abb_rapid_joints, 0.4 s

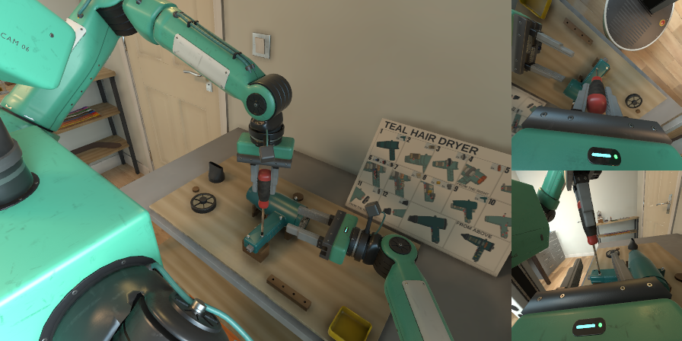R joints 33 60 -42 110 153 -63 95, 471 -176 176, -17 99 0, 99 17 -1, 56. L joints 130 3 -112 101 129 -67 110, 448 -94 245, 0 -1 -100, -46 89 0, 29. Torso joints 572. Base. Camera 39 -394 651, 64 51 -58, 63 -77 2
T_ROB_R: MoveAbsJ [33.1,59.8,-41.9,109.5,152.9,-62.6,94.8], vmax, fine, tool0;
T_ROB_R: g_MoveTo 56.3;
T_ROB_L: MoveAbsJ [130.0,2.8,-112.2,101.1,128.7,-67.3,109.8], vmax, fine, tool0;
T_ROB_L: g_MoveTo 28.8;
Set_torso [571.7];
Set_base [0.0,0.0,0.0];

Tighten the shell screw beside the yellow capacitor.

T_ROB_R: MoveAbsJ [33.1,59.8,-41.9,109.6,152.9,-62.6,94.8], vmax, fine, tool0;
T_ROB_L: MoveAbsJ [121.8,5.7,-104.0,101.6,120.3,-74.6,62.9], vmax, fine, tool0;
T_ROB_L: g_MoveTo 0.1;
Set_base [-0.1,0.2,0.0];
